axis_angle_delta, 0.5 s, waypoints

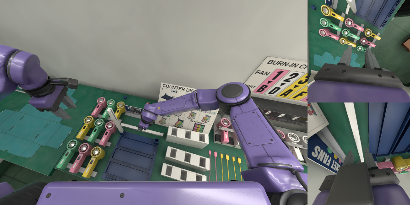R 434 78 75, 9 31 -95, -97 26 -1, 36. L 359 329 375, 0 -1 -100, -100 0 0, 40. Base. Head 0 54. Camera 123 0 762, 58 0 -81, 0 -100 0

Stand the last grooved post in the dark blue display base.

right position: 0.0 0.3 -1.1; rotation: 0.97 -0.24 0.00 16.3
left position: 0.0 0.0 0.0; rotation: 1.00 0.01 0.08 0.1
base: 0.0 0.0 0.0
